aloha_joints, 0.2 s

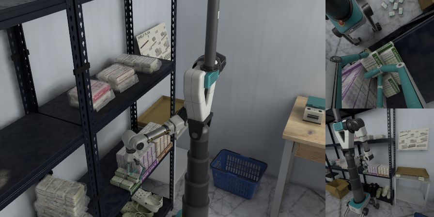R joints 19 3 -68 81 19 -86 37, 374 99 715, 0 0 -100, 88 48 0, 68, tips 0 -42 199, -31 -18 157, -38 23 200. Torso joints 532. Base. Camera -558 1463 2117, 41 -77 -49, -88 -47 0
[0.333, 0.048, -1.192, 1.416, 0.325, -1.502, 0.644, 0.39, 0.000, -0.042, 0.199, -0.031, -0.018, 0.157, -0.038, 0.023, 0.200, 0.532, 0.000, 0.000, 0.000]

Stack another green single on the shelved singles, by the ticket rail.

[0.333, 0.048, -1.191, 1.415, 0.327, -1.501, 0.644, 0.51, 0.000, -0.060, 0.198, -0.031, -0.017, 0.157, -0.053, 0.032, 0.199, 0.532, 0.000, 0.000, 0.000]
